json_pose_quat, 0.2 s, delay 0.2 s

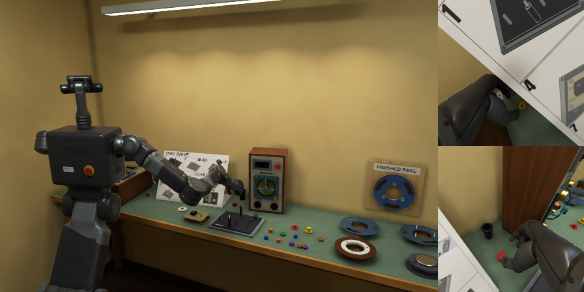R 408 -605 88, 48 15 -86, 30 -95 1, 26, tips 15 19 124, 15 75 125, 7 44 74, -10 40 66, -21 39 59. L 577 -89 65, 0 0 -100, -94 34 0, 33, tips 15 -23 124, 23 -70 125, 6 -70 125, -10 -40 66, -21 -39 59. Base. Camera -1314 -908 836, 94 21 -26, 21 -98 -2
{"right": {"position": [0.408, -0.605, 0.088], "rotation": [0.037, -0.954, -0.148, -0.259], "gripper": 0.026, "thumb": [0.015, 0.019, 0.124], "index": [0.015, 0.075, 0.125], "middle": [0.007, 0.044, 0.074], "ring": [-0.010, 0.040, 0.066], "little": [-0.021, 0.039, 0.059]}, "left": {"position": [0.577, -0.089, 0.065], "rotation": [0.000, -0.572, 0.820, -0.001], "gripper": 0.033, "thumb": [0.015, -0.023, 0.124], "index": [0.023, -0.070, 0.125], "middle": [0.006, -0.070, 0.125], "ring": [-0.010, -0.040, 0.066], "little": [-0.021, -0.039, 0.059]}, "base": [0.000, 0.000, 0.000]}

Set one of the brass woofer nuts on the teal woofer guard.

{"right": {"position": [0.409, -0.605, 0.088]}, "left": {"position": [0.577, -0.088, 0.024], "rotation": [0.000, -0.572, 0.820, 0.000], "gripper": 0.032, "index": [0.024, -0.070, 0.125], "ring": [-0.010, -0.041, 0.065]}}
